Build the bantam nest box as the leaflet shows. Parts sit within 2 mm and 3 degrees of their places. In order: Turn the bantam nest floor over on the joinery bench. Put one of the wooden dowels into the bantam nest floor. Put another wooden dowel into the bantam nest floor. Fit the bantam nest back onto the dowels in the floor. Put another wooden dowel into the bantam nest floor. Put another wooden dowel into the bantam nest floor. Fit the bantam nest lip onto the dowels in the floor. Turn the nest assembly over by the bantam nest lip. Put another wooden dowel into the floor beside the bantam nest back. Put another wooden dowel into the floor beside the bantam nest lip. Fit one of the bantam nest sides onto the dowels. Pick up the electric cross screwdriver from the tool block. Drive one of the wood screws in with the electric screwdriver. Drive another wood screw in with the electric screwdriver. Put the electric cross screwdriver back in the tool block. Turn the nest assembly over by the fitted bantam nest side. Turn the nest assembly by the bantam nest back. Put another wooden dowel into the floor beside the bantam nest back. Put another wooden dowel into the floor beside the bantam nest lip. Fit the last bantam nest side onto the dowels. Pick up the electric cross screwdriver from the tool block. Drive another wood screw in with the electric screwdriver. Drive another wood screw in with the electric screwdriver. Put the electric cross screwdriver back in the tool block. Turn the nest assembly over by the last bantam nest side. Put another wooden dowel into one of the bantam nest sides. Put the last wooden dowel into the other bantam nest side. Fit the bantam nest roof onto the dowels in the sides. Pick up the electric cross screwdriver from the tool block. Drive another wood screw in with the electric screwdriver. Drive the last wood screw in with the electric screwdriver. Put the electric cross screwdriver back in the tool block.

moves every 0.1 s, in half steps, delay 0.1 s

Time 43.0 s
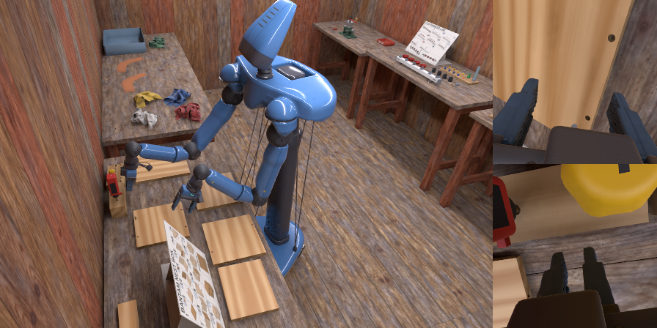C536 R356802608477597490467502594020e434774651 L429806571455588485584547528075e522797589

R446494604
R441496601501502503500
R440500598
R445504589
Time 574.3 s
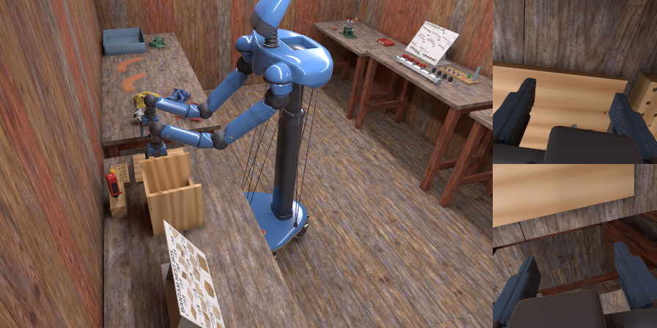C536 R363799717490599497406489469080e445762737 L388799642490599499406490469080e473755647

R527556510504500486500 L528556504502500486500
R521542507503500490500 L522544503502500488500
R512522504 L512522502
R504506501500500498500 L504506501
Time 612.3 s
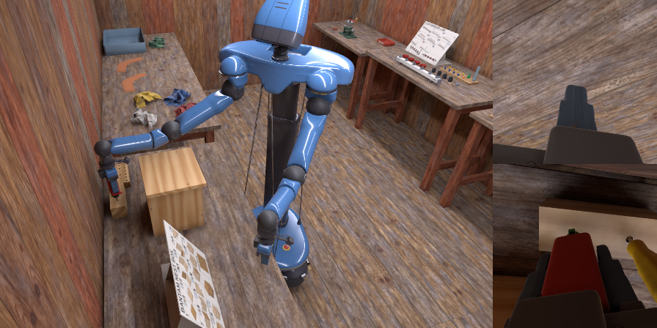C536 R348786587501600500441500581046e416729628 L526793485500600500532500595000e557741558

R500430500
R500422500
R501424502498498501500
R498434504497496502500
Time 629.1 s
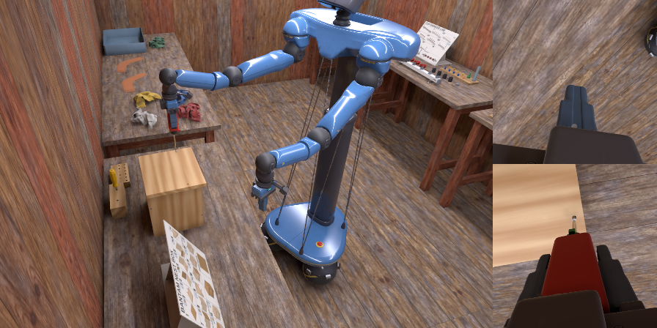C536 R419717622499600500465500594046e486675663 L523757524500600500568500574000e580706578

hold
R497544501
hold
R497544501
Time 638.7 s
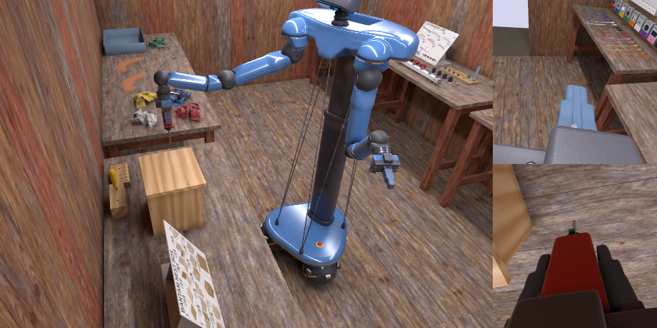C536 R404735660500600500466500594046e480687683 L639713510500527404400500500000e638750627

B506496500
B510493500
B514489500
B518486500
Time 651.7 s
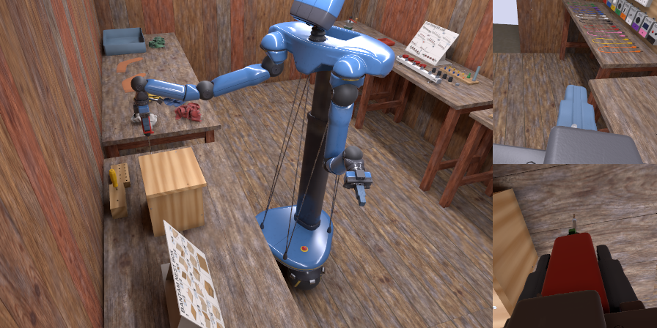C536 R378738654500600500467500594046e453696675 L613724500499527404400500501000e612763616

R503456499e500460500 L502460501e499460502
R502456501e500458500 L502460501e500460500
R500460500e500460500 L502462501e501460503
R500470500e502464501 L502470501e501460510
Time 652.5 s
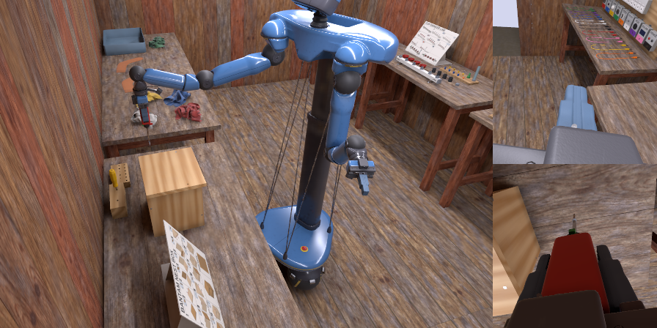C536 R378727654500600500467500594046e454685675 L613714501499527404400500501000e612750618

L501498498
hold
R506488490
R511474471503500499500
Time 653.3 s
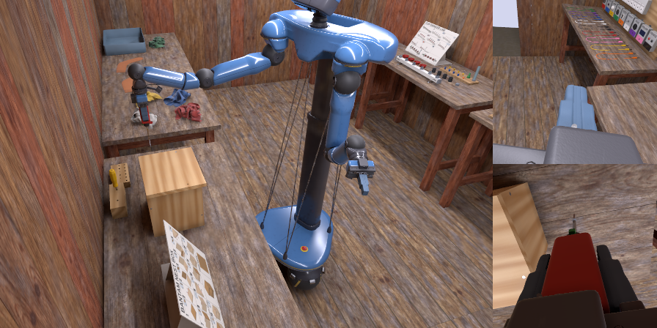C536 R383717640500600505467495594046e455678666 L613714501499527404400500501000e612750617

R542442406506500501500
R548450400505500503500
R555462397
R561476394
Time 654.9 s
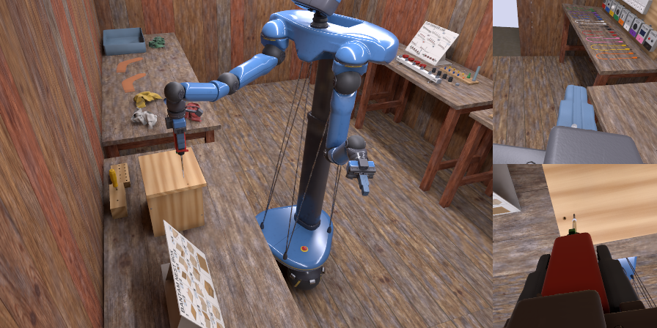C536 R440707563500600501466499594046e485666626 L613714500499527404400500501000e612750617

R521498482
R509498494
hold
hold
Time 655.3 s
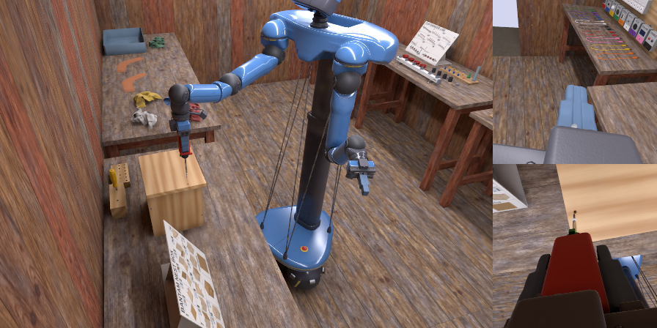C536 R442707560500600500466500594046e486667625 L613714500499527404400500501000e612750617

hold
R498502503
R497506505501500498500
R498508503
R499508502
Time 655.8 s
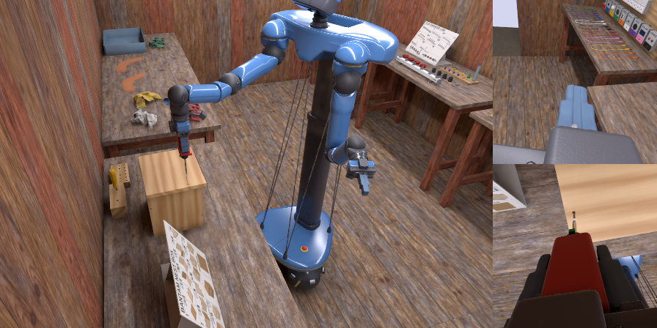C536 R442709561501600500466500594046e486666625 L613714500499527404400500501000e612750617

R502508501
R502506501
R502506501
R502506501
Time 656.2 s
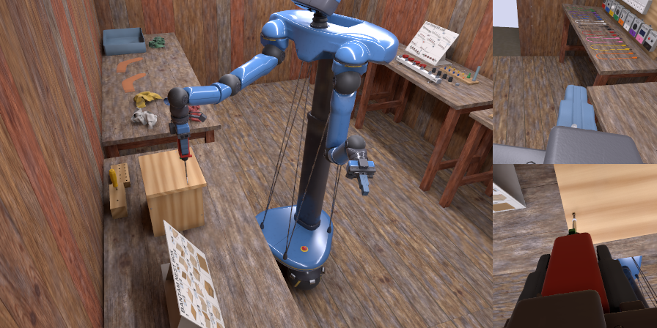C536 R442711561501600500466500594046e486668625 L613714500499527404400500501000e612750617

R502504501
R500504500
R500506500
R501504503
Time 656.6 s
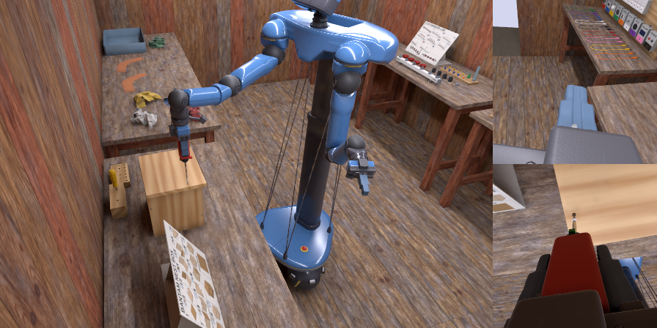C536 R442713561501600500466500594046e486669625 L613714500499527404400500501000e612750617

R501500503
R502498501
R502498501
hold
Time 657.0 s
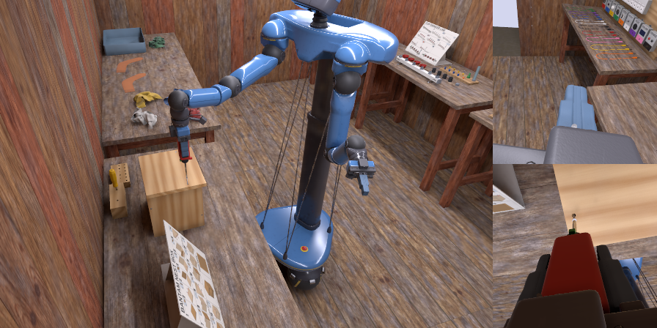C536 R442713561500600500466500594046e486670625 L613714500499527404400500501000e612750617

hold
R502502501
R502508501
R502510501
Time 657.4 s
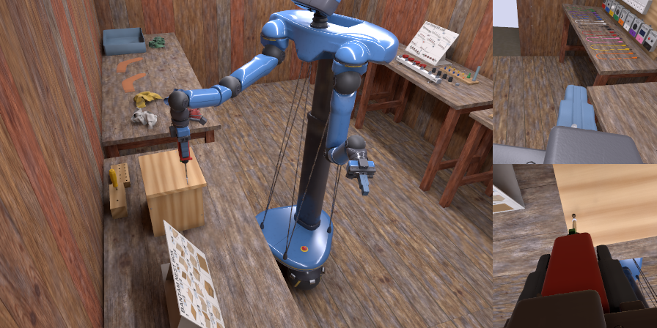C536 R442715561501600500466500594046e486671625 L613714500499527404400500501000e612750617

R500510500
R500510500
R501510503
R501516503
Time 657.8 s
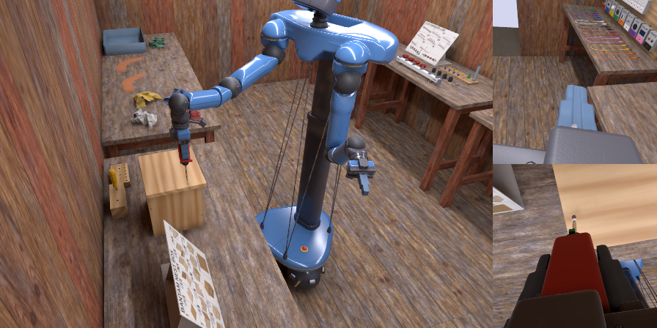C536 R442716561500600500466500594046e486672626 L613713501499527404400500501000e612750617

R500522500
R500526500
R497532501
R497538501
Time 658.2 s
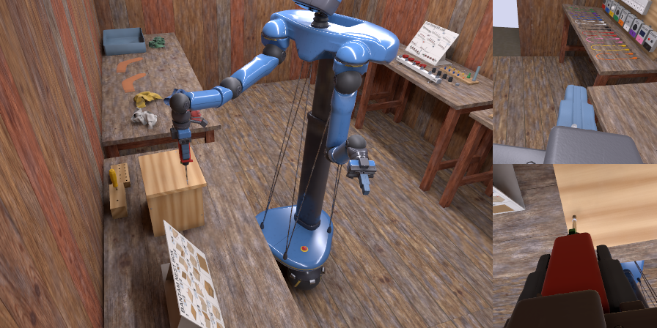C536 R442717561499600499465501594046e486672626 L614713501499527404400500501000e612750617

R499540502
R497542501
hold
R497544501
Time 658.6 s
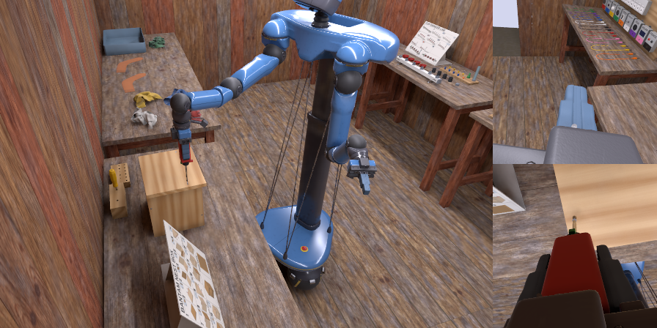C536 R442717561499600499465501594046e486672626 L614713501499526404400500501000e612750617

R497544501
hold
R497544501504502498500
hold
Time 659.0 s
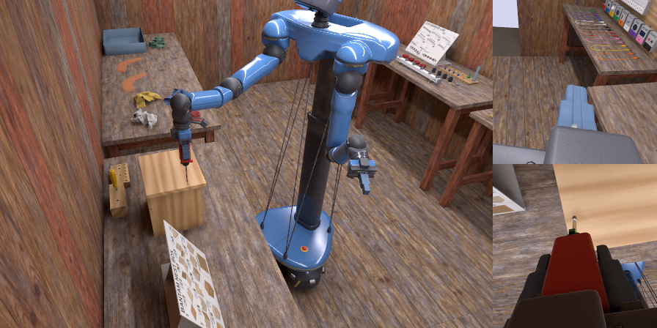C536 R442717561499600499465501594046e486673626 L614713501499526404400500501000e612750617

R497544501
R496544500
R496544500
R497544501
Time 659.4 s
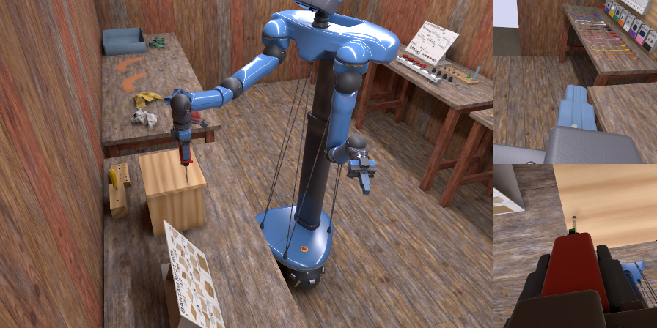C536 R442718561499600499465500594046e486673626 L614713501499526404400500501000e612750617

R497544501
R497544501
R496544500
R496544500
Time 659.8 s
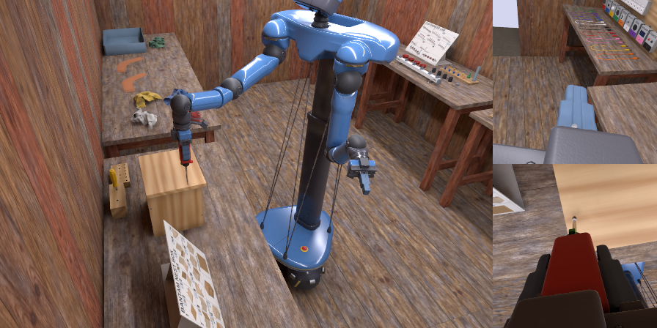C536 R442718561499600499465500594046e486673626 L614713501499526404400500501000e612750617

R497544501
R497544501
R497544501
R497544501
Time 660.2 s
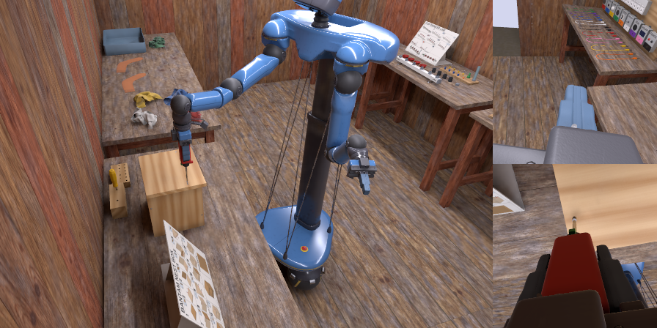C536 R442718561499600499465500594046e486673626 L614713501499526404400500501000e612750617

R497544501
R496544500
R496544500
R497544501
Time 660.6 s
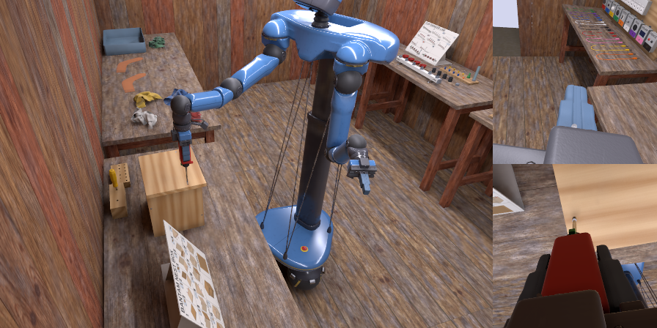C536 R442719561499600499465500594046e486673626 L614713501499526404400500501000e612750617

R497546501
hold
hold
hold
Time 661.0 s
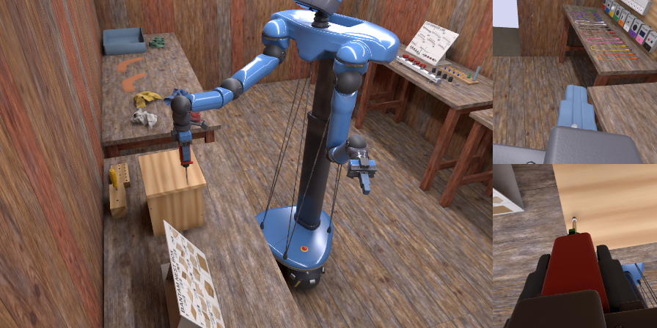C536 R442719561499600499465500594046e487674626 L614713501499526404400500501000e612750617

hold
hold
R497544501
hold
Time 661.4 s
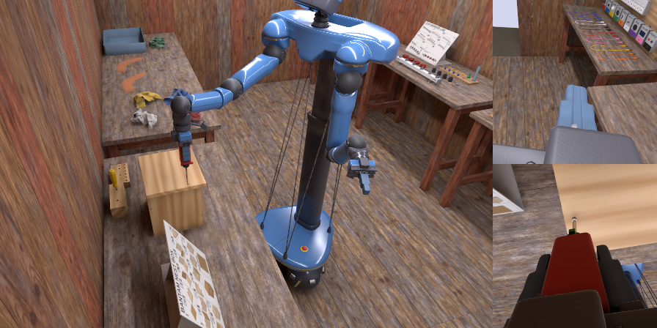C536 R442719561499600499465500594046e487674626 L614713501499526404400500501000e612750617

hold
R496544500
hold
hold
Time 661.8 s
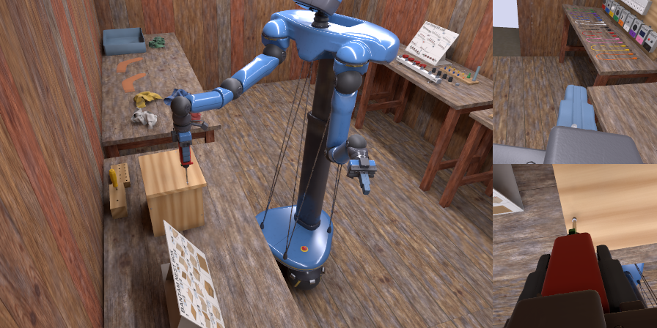C536 R442720561499600499465500594046e486673626 L614713501499526404400500501000e612750617

hold
R497542501
hold
hold
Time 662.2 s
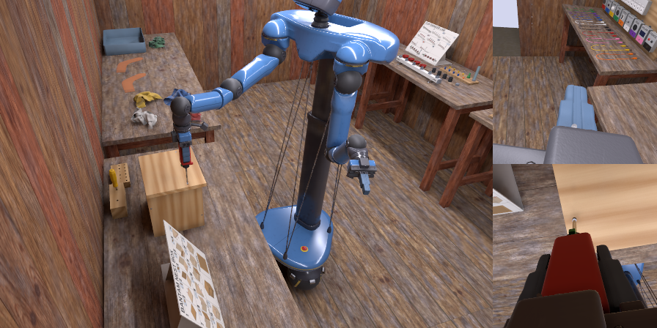C536 R442720561499600499465500594046e487674626 L614713501499526404400500501000e612750617

hold
hold
R497540501
R497542501
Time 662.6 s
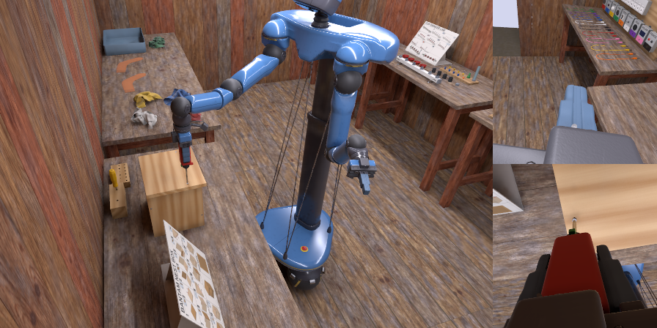C536 R442720561499600499465500594046e487674626 L614713501499527404400500501000e612750617

R497542501
R497542501
hold
R497544501
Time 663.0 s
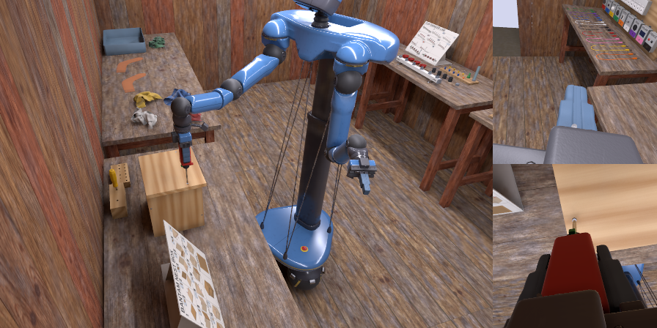C536 R442721561499600499464500593046e487674626 L614713501499526404400500501000e612750617

hold
hold
hold
R496544500
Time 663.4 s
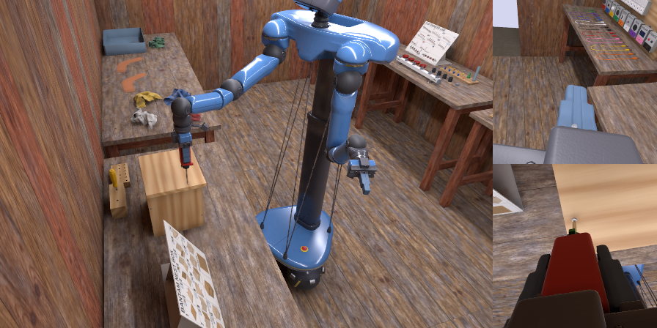C536 R442721561499600499464500593046e487675626 L614713501499526404400500501000e612750617

hold
hold
hold
R497542501
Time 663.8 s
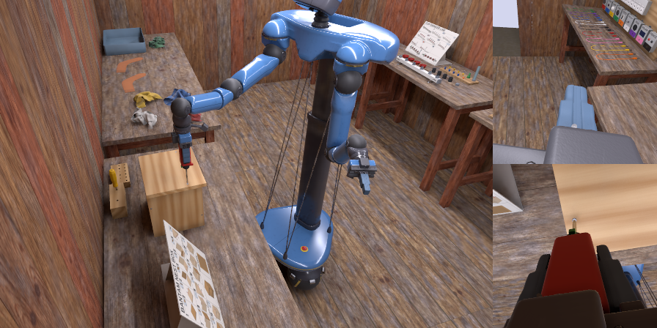C536 R442721561499600499464500593046e487674626 L614713501499526404400500501000e612750617

R497542501
R497544501
hold
hold
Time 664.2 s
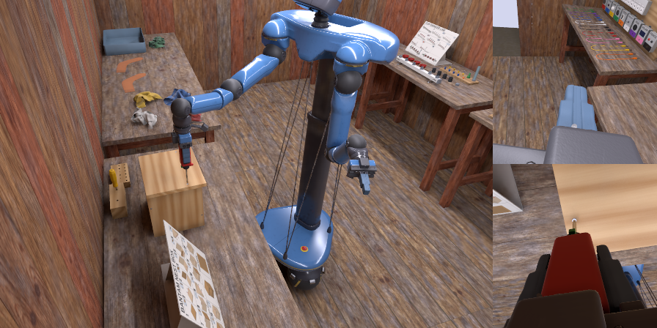C536 R442722561499600499464500593046e487675626 L614713501499526404400500501000e612750617

hold
hold
R497542501
hold
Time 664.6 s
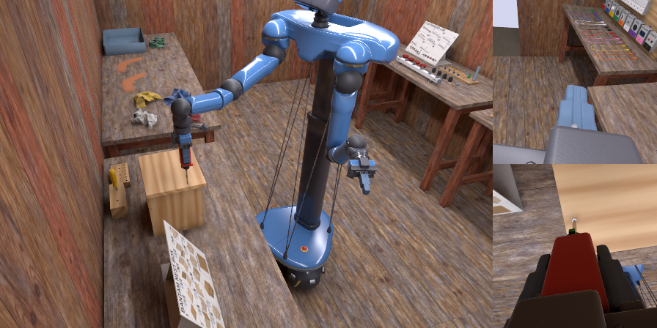C536 R442722561499600499464500593046e487675626 L614713501499526404400500501000e612750617

hold
hold
R497542501
R497544501
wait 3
R493518500
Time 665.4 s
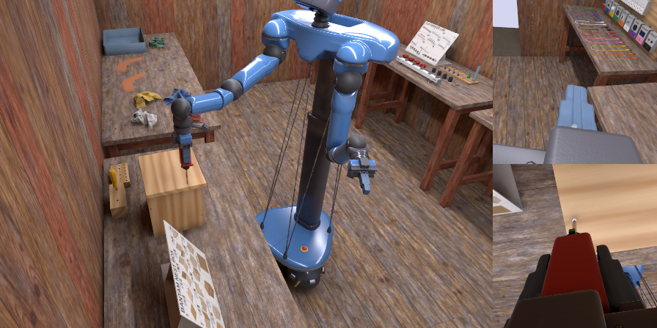C536 R442722561499600499464500593046e487675626 L614713501499526404400500501000e612750617

R490494501
R487470506
R483452515503500499500
R472456537502500501500
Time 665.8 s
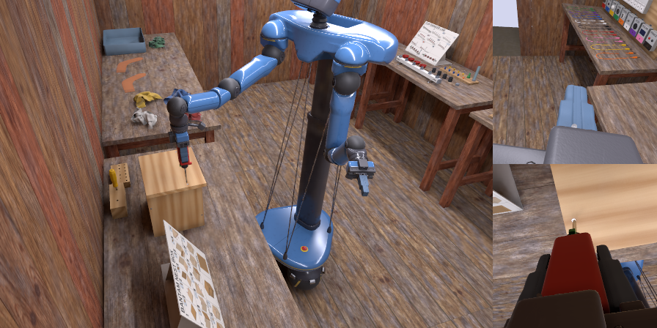C536 R440719561501600501466500594046e486672626 L613714500499527404400500501000e612751617

R460472557502500497500
R443490573505500496500
R429496580505500496500
R422504591505502496500
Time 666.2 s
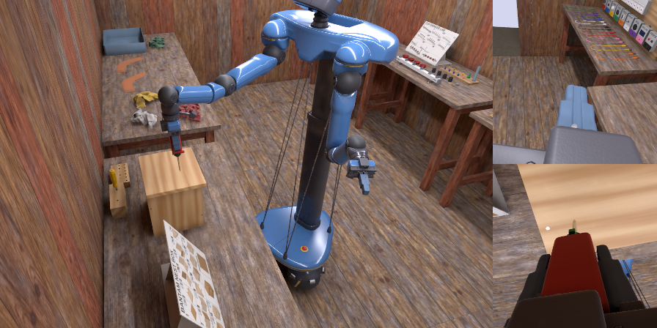C536 R427714577504600504466498594046e477672633 L613713501499527404400500501000e612750617

R421504597
R423504601503502499500
R427502603
R430502605
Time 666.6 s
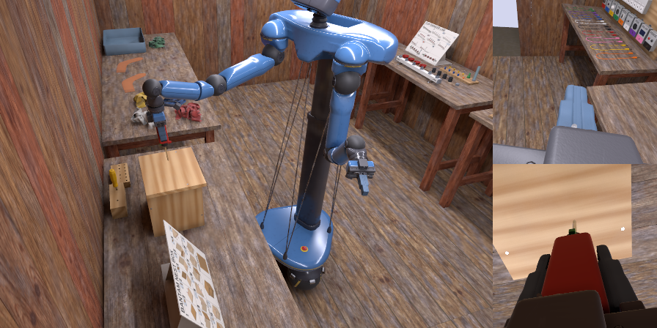C536 R411715596505600505467497594046e470675641 L613713500499527404400500501000e612750617

R430506605499502502500
R433510604498502503500
R435512604
R444516597498500503500
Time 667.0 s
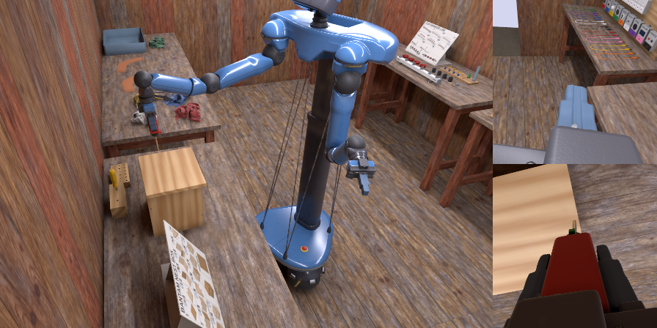C536 R394718622504600504468497595046e460680657 L613713500499527404400500501000e612750617

R452516588495502504500
R463514574495502504500
R472512560498500503500
R479510546498500503500
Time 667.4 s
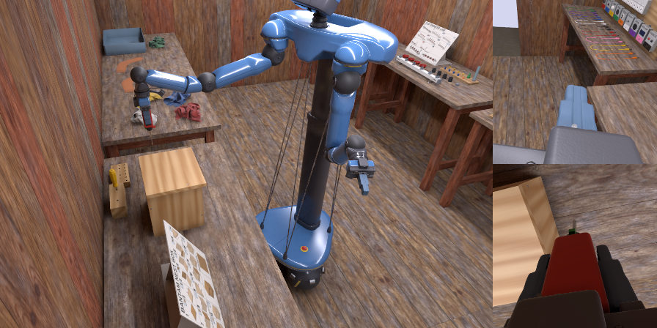C536 R385722639501600501469499595046e456684667 L613713501499527404400500501000e612750617

R487508532498500503500
R494502517
hold
R501496498
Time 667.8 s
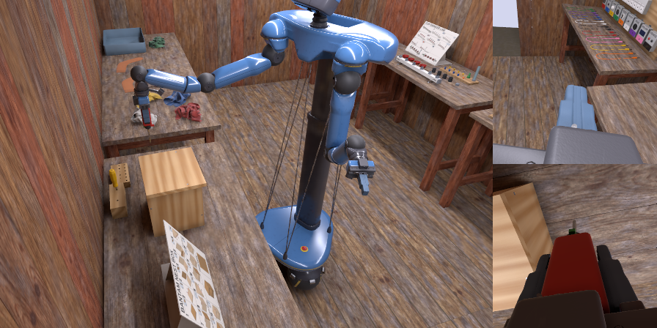C536 R383723644500600500469500595046e456686670 L613713501499527404400500501000e612750617

hold
hold
B502501500
B506502500
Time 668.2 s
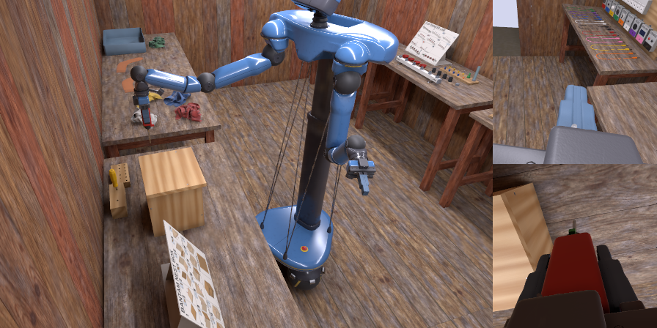C536 R383723643500600500469500595046e456685670 L613713500499527404400500501000e612750617

B510502500
B514503500
B518505500
B522506500
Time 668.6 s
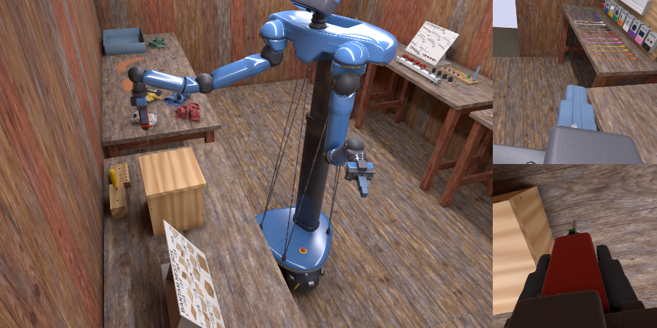C536 R380723638500600500469500595046e452685665 L610713495499527404400500501000e609750612

B525506501
B528507501
B530508500
B532508500
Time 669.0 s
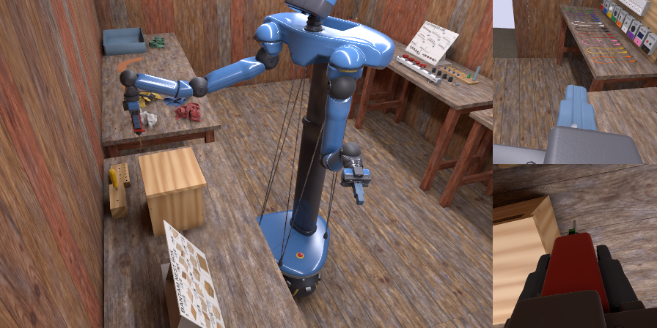C536 R373723627500600500469500595046e446685654 L603713485499527404400500501000e602750601

B533508500
B534508500
B534509500
B534509501
